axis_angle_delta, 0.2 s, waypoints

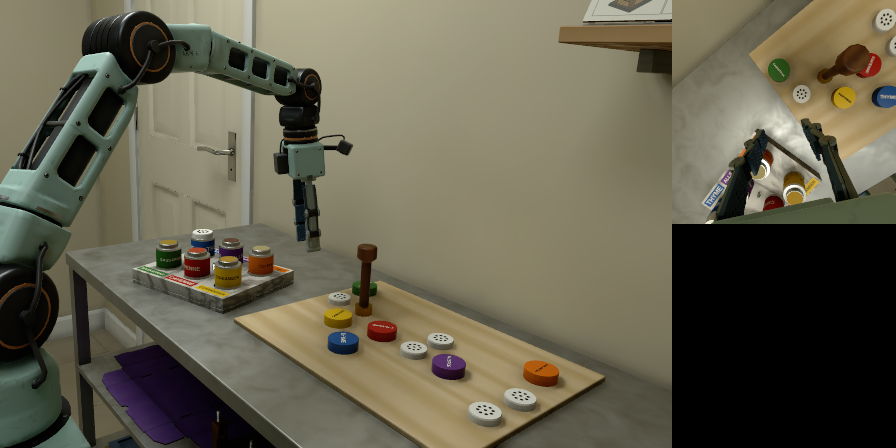R 600 173 130, 10 -3 -99, -35 -94 -1, 61. Base. Camera -78 -723 450, 62 74 -25, 77 -63 5

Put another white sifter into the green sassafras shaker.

position: 1.6 -4.2 -1.7; rotation: 0.00 0.00 -1.00 8.0
